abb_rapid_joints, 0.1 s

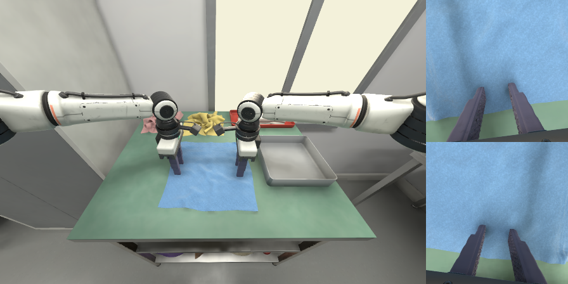R joints 95 26 -103 91 94 -80 -23, 481 -100 15, 0 -1 -100, 100 -4 0, 39. L joints 98 29 -107 91 97 -77 -32, 491 132 13, 0 1 -100, -100 4 0, 39. Torso joints 302. Base. Head 0 43. Camera 153 0 457, 73 0 -68, 0 -100 0
T_ROB_R: MoveAbsJ [95.2,25.6,-102.9,91.4,94.4,-79.6,-23.0], vmax, fine, tool0;
T_ROB_R: g_MoveTo 38.8;
T_ROB_L: MoveAbsJ [97.9,29.0,-107.2,91.2,96.5,-76.9,-32.0], vmax, fine, tool0;
T_ROB_L: g_MoveTo 39.0;
Set_torso [302.1];
Set_base [0.0,0.0,0.0];
Set_head [0.0,42.9];

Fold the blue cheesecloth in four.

T_ROB_R: MoveAbsJ [94.9,25.5,-103.0,91.3,94.2,-79.3,-23.0], vmax, fine, tool0;
T_ROB_L: MoveAbsJ [97.6,29.0,-107.2,91.1,96.3,-76.7,-32.0], vmax, fine, tool0;
